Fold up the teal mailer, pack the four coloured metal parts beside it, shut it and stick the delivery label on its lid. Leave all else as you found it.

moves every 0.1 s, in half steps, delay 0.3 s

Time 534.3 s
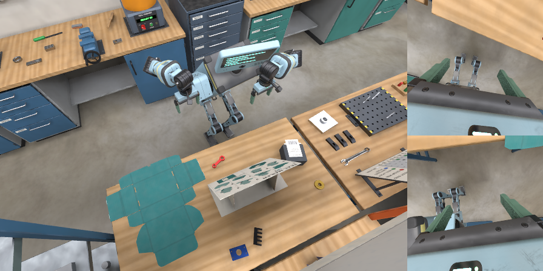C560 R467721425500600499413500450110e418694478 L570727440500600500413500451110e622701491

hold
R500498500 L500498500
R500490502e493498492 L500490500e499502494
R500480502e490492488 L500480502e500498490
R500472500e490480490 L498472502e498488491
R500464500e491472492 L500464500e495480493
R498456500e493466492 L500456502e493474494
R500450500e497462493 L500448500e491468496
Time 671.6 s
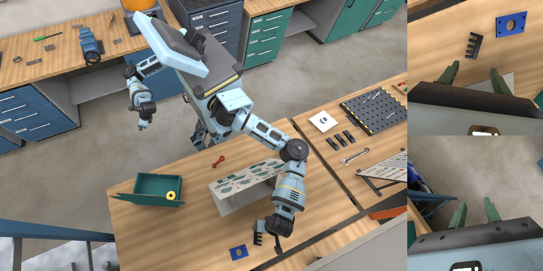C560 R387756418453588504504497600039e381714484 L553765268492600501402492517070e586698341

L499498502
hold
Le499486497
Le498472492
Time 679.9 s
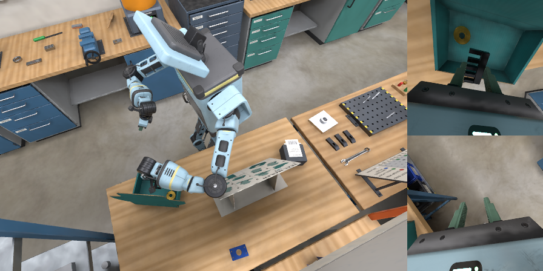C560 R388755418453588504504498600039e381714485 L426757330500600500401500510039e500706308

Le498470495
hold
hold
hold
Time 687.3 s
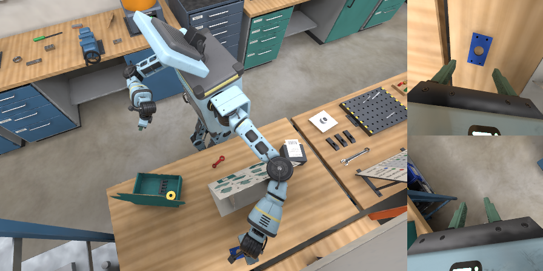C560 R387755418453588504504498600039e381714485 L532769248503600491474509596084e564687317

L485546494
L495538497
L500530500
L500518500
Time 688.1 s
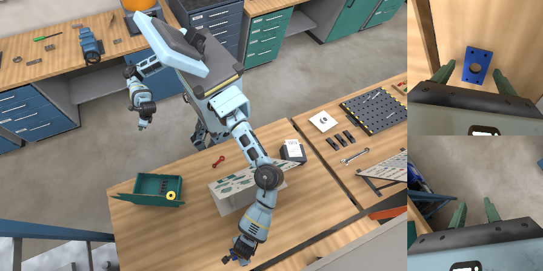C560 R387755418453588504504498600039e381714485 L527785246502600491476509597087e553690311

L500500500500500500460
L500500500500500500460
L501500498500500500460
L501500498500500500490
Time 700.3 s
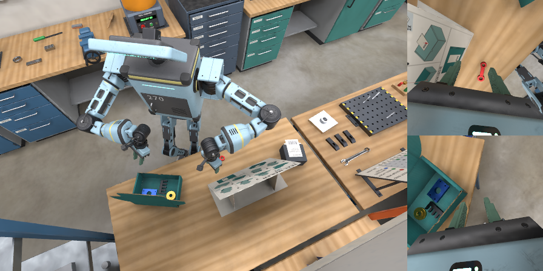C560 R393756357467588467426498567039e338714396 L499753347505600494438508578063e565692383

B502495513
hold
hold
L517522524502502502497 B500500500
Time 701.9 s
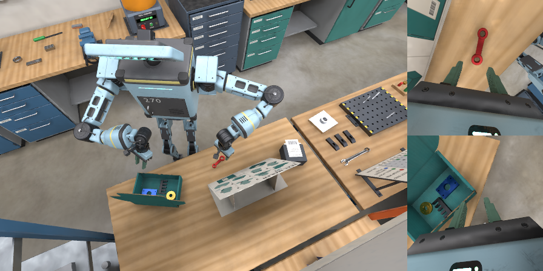C560 R397756351470588464420498560039e338714383 L515770371500600500434500575055e575693414

L483548490
L494540497
L498530500
L500518500
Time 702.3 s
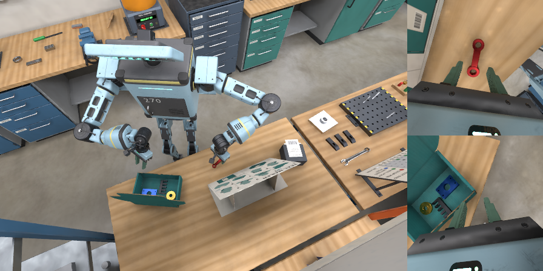C560 R397756351470588464420497560039e338714383 L509780367500600500435500576055e571698407

hold
hold
L500498500500500500460
L500500500500500500460
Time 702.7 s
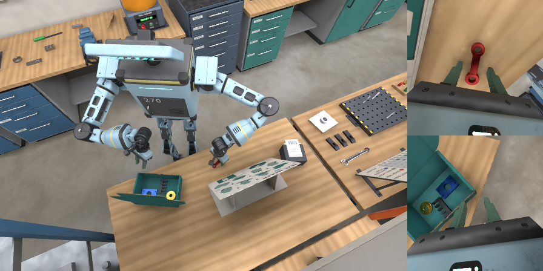C560 R397755351470588464420498560039e338714383 L508785367500600500435500576055e570701405

L500500500500500500460
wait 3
L500500500500500500460
hold
hold
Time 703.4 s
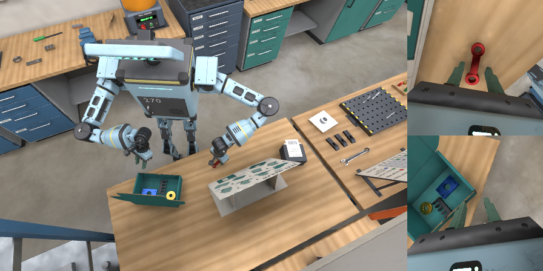C560 R397756351470588464420498560039e338714383 L508785367500600500435500576040e570701405

hold
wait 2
L500496500
L500478500
L500454500
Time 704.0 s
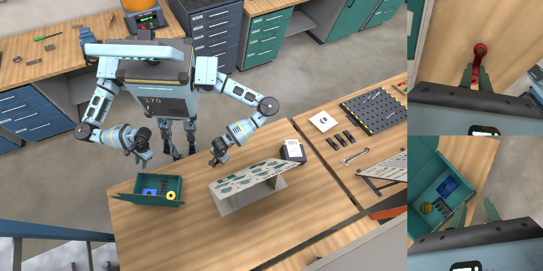C560 R397756351470588464420497560039e338714383 L508785367500600500435500576015e570701405

L498434500e507472507
R500498498 L492428497500502500500
R498490482502502498500e497480494 L458448485502510500500
R498482466504506496500e497460488 L421474475506518501500
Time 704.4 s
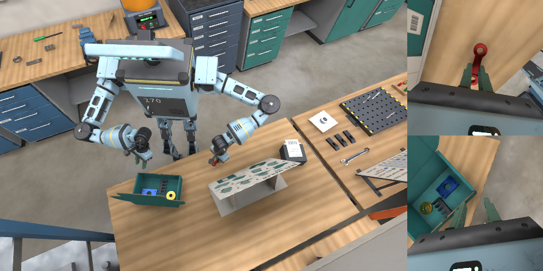C560 R397755351470588464420498560039e338714383 L508778367500600500435500576015e571699406

R495480458505506493500e496452486 L404486467506522501500
R495478460505506493500e497452488 L401488465504524502500
R494478468505506493500e497456490 L404486467504524502500
R496480478503506494500e495460493 L404484467504522504500
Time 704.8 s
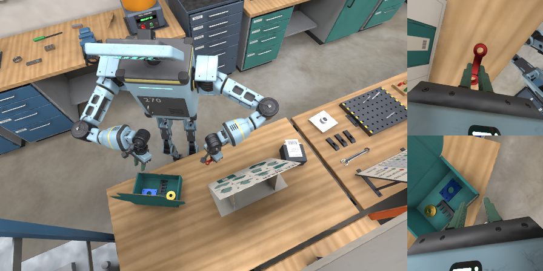C560 R396753346471589466422498562039e338709382 L497768364499600502443498582015e567697398

R494488499e492474499 L404488467504522504500
R492490517498498502500e490486503 L404488467504524502500
R492492533496496504500e486482504 L402484467504524502500
R491498545498496504500e486474502 L402486469504522502500
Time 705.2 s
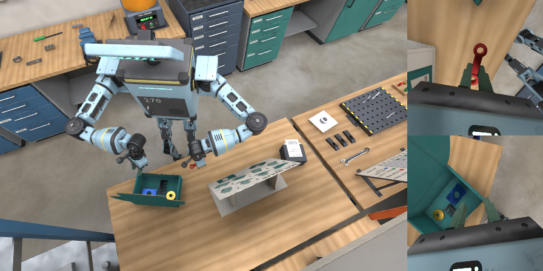C560 R395749340474592470424500565039e337700380 L475766356499600506458494591015e551700380

R491498547498496504500e486468502 L406486469504522502500
R491498547496496504500e488468503 L404486467504522504500
R491498547498496504500e490478503 L404486467504522504500
R489498548498496504500e492478503 L406486467502522502500
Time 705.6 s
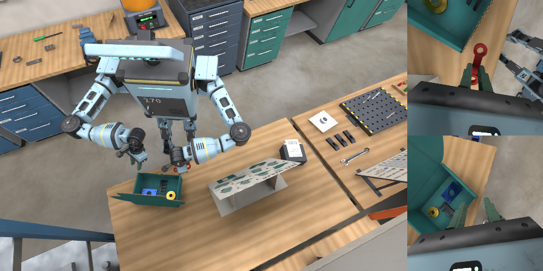C560 R393747348472590467423499563039e334695380 L454763349499599510475490596015e531701366

R489494546498496504500e494468501 L406488469502522502500
R487488544498496502500e494458503 L404484467504524502500
R484484540e493458505 L404486467504524502500
R484480534e489468507 L412486470502520502500
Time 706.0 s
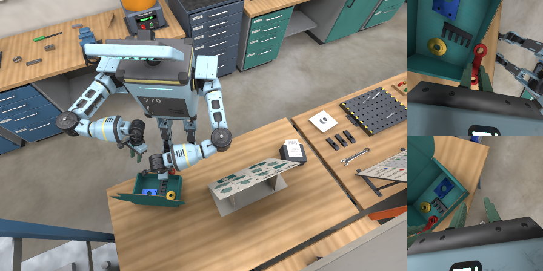C560 R391747359470589464421498561039e332689381 L433759342500599514492486599015e509701359

R490486521 L446492482500512502500
L483496492
hold
R502500500
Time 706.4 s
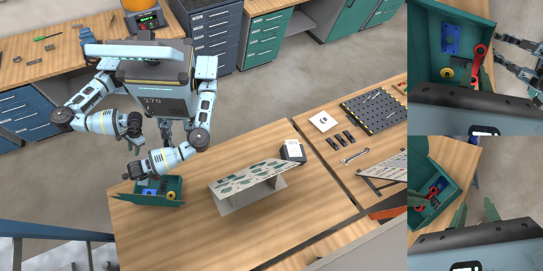C560 R388743367471588463420498560039e330681382 L413756336502598518508482598015e484699359

hold
hold
hold
R498500500
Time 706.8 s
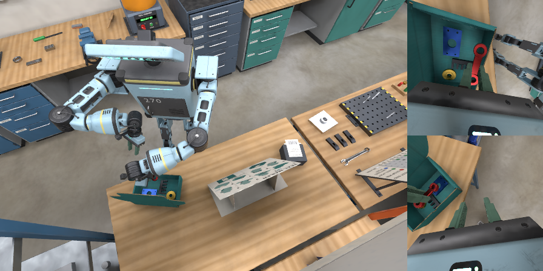C560 R389743367470588464420498560039e330681382 L412756335501599517509483598015e482698359

hold
hold
hold
L492538501
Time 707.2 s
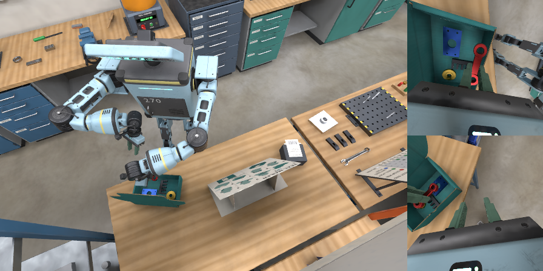C560 R388743367470588464420498560039e329681382 L412756335501599517509483598015e482698359

L486576502
L486588502
L488576497500502500500
L494566499e476526515
L496554498
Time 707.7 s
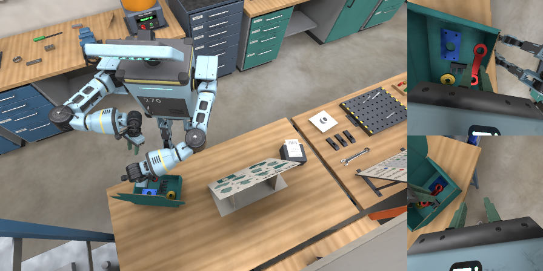C560 R388743367470588464420498560039e329681382 L411765336502598518509482598015e479703360

L498540498
L498532500500500500512
L500516500
hold
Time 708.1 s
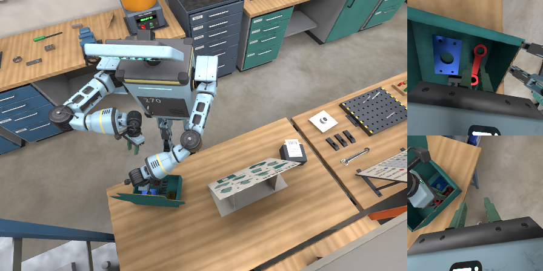C560 R388743367470588463420498560039e329680382 L409779335502598518510482598015e473710364

hold
hold
hold
L500496500
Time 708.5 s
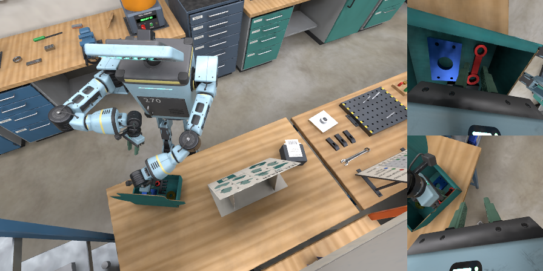C560 R388743367470588464420498560039e329680382 L409784335502598518510482598027e472712365

L502470500
L502440502
L504420502
L506416503e526456483
L508414503e524452483
R499500494498496500500 L512418503500500502504e527456487
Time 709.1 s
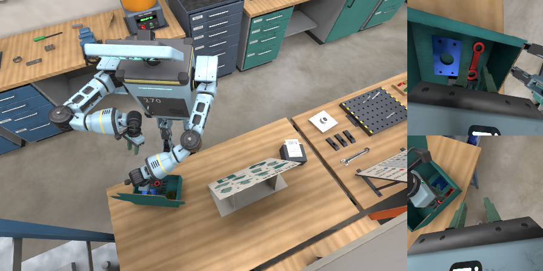C560 R388743367470588464420498560039e329680382 L409777335502598517510482598027e475709363

R490494469496474498500 L528426501499498508500
R481490444493452495503 L549434502495498513504
R478488434491442495500 L567440502495500513500
R478484434489438493500 L573440502497500510500
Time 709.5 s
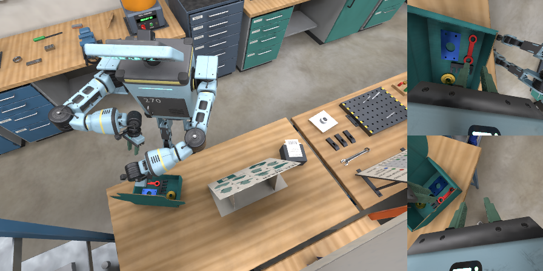C560 R388743367471588463419498559039e329680383 L411758336501599517510483598029e481699360

R479484436489438493500e429494566 L577440501499498508500
R479486436489440493500e439496565 L577440503499498508505
R479486436489440493500e450502560 L577442503497500510500
R479484438489440493503e462500553 L577438501497500510500
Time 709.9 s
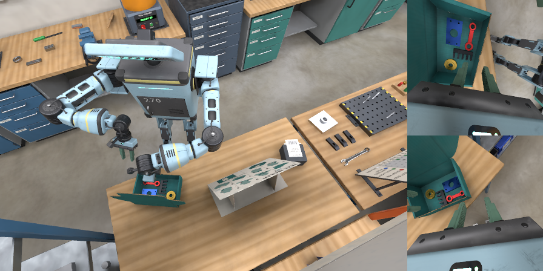C560 R384740353492586450402504521042e314679394 L424744336492599513510488599033e501694358

R481490444491442495500e474496535 L570450498499500508500
R482488450491448495500e486490522 L560454493499500506500
R483490454491452495500 L553466484499500506504
R483486456491456495500 L541472473497500506500
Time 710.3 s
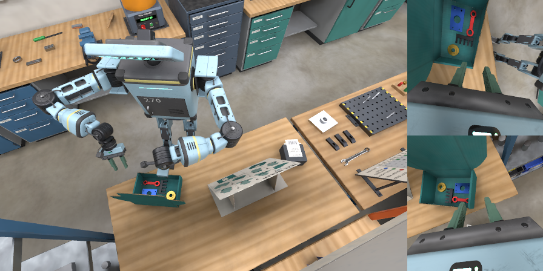C560 R379737339520582447403508475045e303679407 L442731337485598511510491599038e521690361

R483492460494458497500 L538482465499498506503
R485490457492458497503e505536487 L533488454499498506500
R485490457492454497500e510554481 L529494438497500506500
R481490458491452495500e519558472 L528500428497500506500
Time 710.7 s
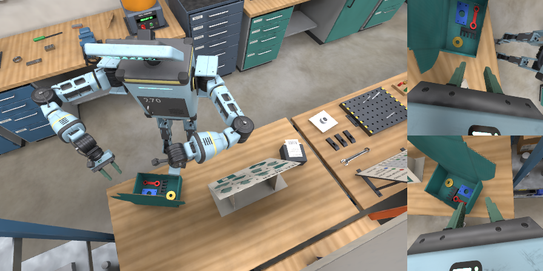C560 R375735329542578454419509442045e301678410 L453723333479597509511493599042e531687365

R479486454491450495500e532556462 L527500422497498508500
R478490452491446495500 L531502418497498508505
R481492456491450495500 L530502424497500508500
R482492462492458497500 L525500435495500507500
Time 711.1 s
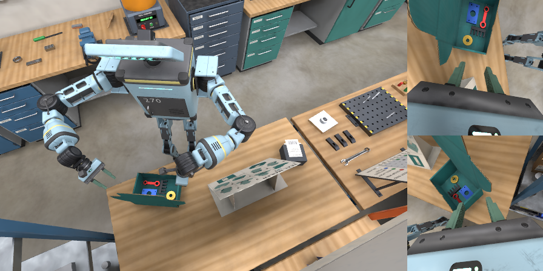C560 R371732320558574467444507418048e303688405 L460721321474596507510495599045e532687365

R482494466492462497500 L521498441495498507500
R487494475494472497500 L515498458
L506502483
hold
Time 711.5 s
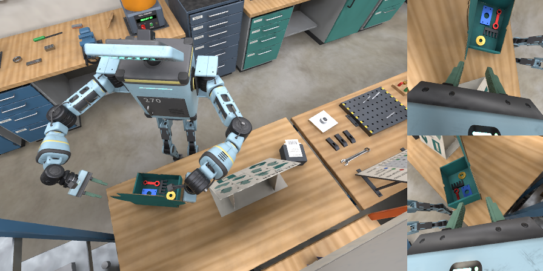C560 R366730310570571487478503402048e315694393 L466721304468595506510497599050e527687363

hold
L500500500
hold
hold
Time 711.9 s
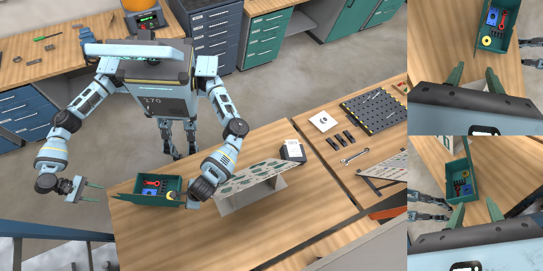C560 R365729307572569494491501400048e322694388 L468721299466594504509499600050e524687362

R500500498
R500500498
hold
hold
